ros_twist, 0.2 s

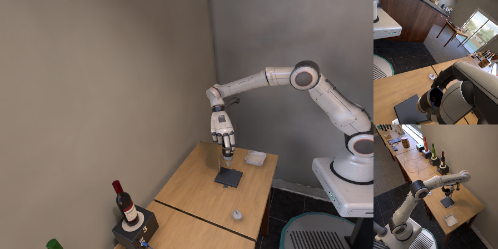R 606 -122 230, 0 0 -100, -15 99 0, 50, tips 20 30 176, 34 101 178, 9 103 178, -14 61 79, -31 59 72. Base. Camera 617 761 880, 18 -86 -48, -98 -12 -16

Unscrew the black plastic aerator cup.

twist: {linear: {x: 0.002, y: 0.003, z: 0.000}, angular: {x: -0.03, y: 0.02, z: 0.03}}
gripper: {position: 0.051}
thumb: {thumb_x: 0.000, thumb_y: -0.056, thumb_z: 0.010}
index: {index_x: 0.005, index_y: 0.030, index_z: 0.005}
middle: {middle_x: -0.005, middle_y: 0.033, middle_z: 0.010}
ring: {ring_x: 0.000, ring_y: 0.000, ring_z: 0.000}
little: {little_x: 0.000, little_y: 0.000, little_z: 0.000}
cmd_vel: {linear: {x: 0.000, y: 0.000}, angular: {z: 0.00}}
